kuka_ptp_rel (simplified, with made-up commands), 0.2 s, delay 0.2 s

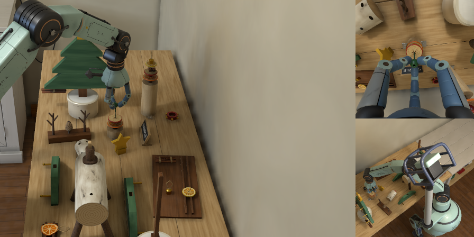R joints -42 37 79 -8 57 -8, 423 388 136, 1 0 -100, 60 80 1, 15, tips 0 -16 146, 12 7 146, -14 8 146. Torso joints 210. Base. Camera 312 -1148 1147, 18 80 -57, 98 -16 8

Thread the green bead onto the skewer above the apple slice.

PTP_REL {A1 0.03, A2 0.33, A3 0.19, A4 -0.05, A5 -0.52, A6 0.06}
GRIP(0.3)
